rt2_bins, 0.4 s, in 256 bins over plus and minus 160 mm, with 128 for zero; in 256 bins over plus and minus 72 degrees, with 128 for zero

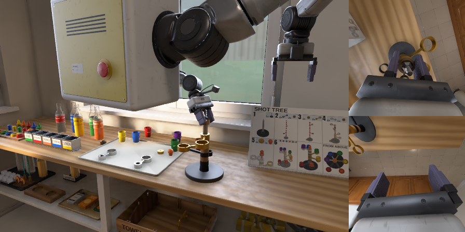R 398 -364 1238, 0 0 -100, 34 -94 0, 94. L 410 -56 1046, -19 -53 -83, -95 33 0, 35. Base. Camera -432 -508 1294, 78 58 -23, 59 -81 0

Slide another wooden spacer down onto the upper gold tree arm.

0 128 128 128 128 128 128 0 129 130 109 105 136 127 166 128 128 128
